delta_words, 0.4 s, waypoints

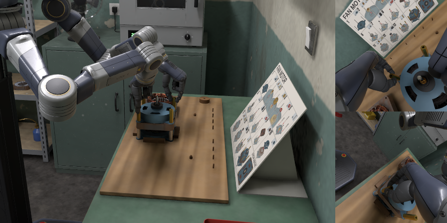R -92 515 1236, 0 100 0, -24 0 97, 0, tips 18 36 124, 16 57 125, 6 45 63, -10 43 56, -22 42 51. L 31 516 1334, 0 100 -1, -96 0 27, 1, tips 14 -35 124, 16 -58 125, 6 -45 63, -10 -42 56, -22 -42 51. Base. Camera 643, 1 39 92, 100 -2 0

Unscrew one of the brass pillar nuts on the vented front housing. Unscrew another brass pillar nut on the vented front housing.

R right 3 away 1 cw 34 open 4t500497500i500503500m500500500r500499500l501499501 L near 1 cw 34 open 4t500503500i500497499m500500500r500500500l500500500 B500500500
